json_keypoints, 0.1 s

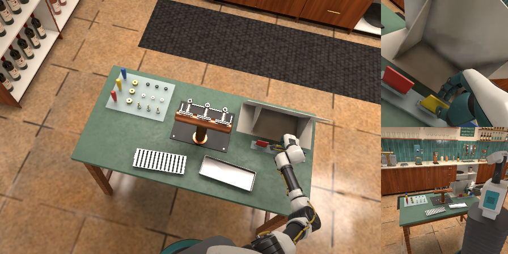R 408 -677 69, 8 -6 -99, 77 -63 10, 16, tips 15 31 124, 23 62 126, 6 62 125, -10 40 66, -21 39 59. Base. Camera 63 122 1552, 38 -24 -89, -43 -90 6
{"arm": {"points": [398.0, -669.5, 188.5, 393.6, -665.6, 67.3, 421.4, -688.4, 71.0], "thumb": [14.9, 31.1, 124.1], "index": [23.5, 62.2, 125.6], "middle": [6.0, 62.4, 125.1], "ring": [-9.5, 39.9, 66.1], "little": [-21.4, 38.8, 59.3]}, "base": [0.0, 0.0, 0.000]}

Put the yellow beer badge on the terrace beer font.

{"arm": {"points": [397.6, -669.6, 175.5, 393.4, -666.0, 54.3, 420.9, -688.6, 58.0], "thumb": [14.9, 31.7, 124.2], "index": [23.9, 62.4, 125.0], "middle": [5.9, 62.1, 124.7], "ring": [-9.5, 39.9, 66.2], "little": [-21.2, 39.0, 58.5]}, "base": [0.2, 0.0, 0.000]}
